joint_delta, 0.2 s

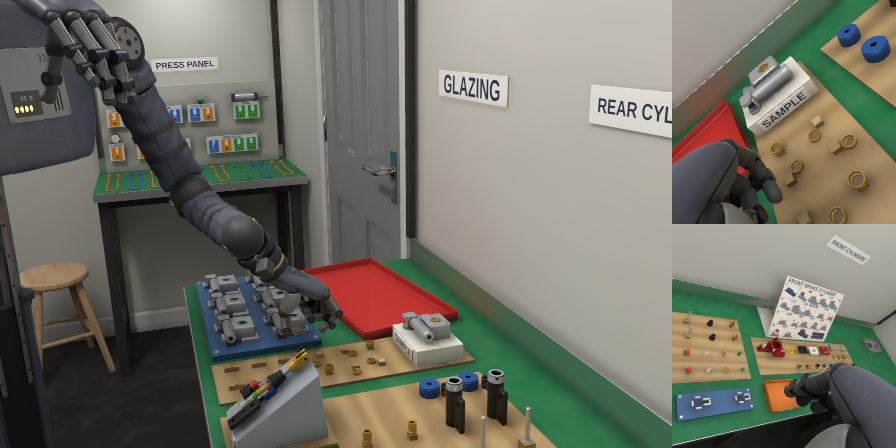R joints 98 59 -66 126 78 -97 63, 461 -218 511, 0 0 -100, 100 0 0, 96, tips 15 -12 123, 21 106 124, 4 106 125, -13 107 122, -28 104 102. L joints 14 18 -39 93 -14 -86 81, 502 190 46, 1 1 -100, -74 -67 -2, 16, tips 17 -25 106, 17 -69 108, 6 -43 74, -10 -41 66, -22 -39 59. Torso joints 875. Base. Camera 1046 -774 566, -43 86 -27, 90 44 -3

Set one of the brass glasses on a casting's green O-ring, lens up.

R500500500501501499502500 L526457488407481545519501i500501499m500500500r500500500l500500500
